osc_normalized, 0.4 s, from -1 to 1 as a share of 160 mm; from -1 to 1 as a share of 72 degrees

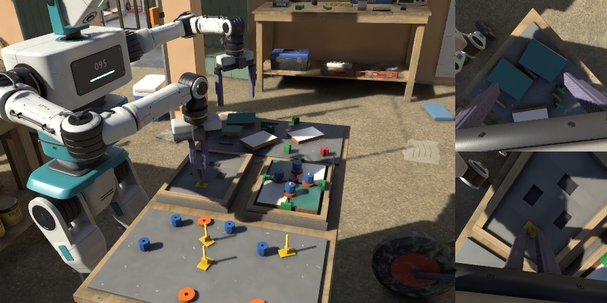R 456 -11 67, 0 -1 -100, 79 61 -1, 18. L 376 411 126, 0 0 -100, 50 87 0, 128. Camera 969 -827 659, -40 78 -48, 90 44 -4

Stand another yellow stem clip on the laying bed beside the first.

[0.149, -0.242, 0.264, 0.001, -0.001, -0.010, 0.62, 0.000, 0.000, 0.000, 0.000, 0.000, 0.000, -1.00]
